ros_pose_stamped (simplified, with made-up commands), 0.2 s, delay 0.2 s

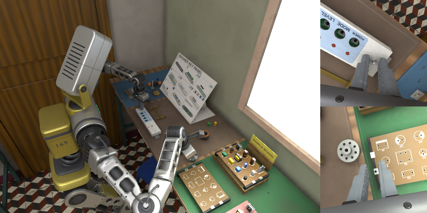R 427 -311 133, 43 0 -90, 0 -100 0, 17. L 390 204 42, 0 0 -100, -36 93 0, 16. Base. Camera 27 -795 932, 34 69 -64, 90 -45 0
right_pose: {position: {x: 0.4268, y: -0.3111, z: 0.1333}, orientation: {x: -0.975, y: 0.001, z: -0.222, w: 0.001}}
right_gripper: {position: 0.0171}
left_pose: {position: {x: 0.3903, y: 0.2043, z: 0.0419}, orientation: {x: 0.185, y: -0.983, z: -0.001, w: 0.001}}
left_gripper: {position: 0.0157}
base: {forward: 0.0000, left: 0.0000, turn_left: 0.000}

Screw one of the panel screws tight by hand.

right_pose: {position: {x: 0.4271, y: -0.3109, z: 0.1338}, orientation: {x: -0.975, y: 0.001, z: -0.222, w: 0.001}}
left_pose: {position: {x: 0.3906, y: 0.2043, z: 0.0421}, orientation: {x: 0.600, y: -0.800, z: 0.000, w: 0.001}}
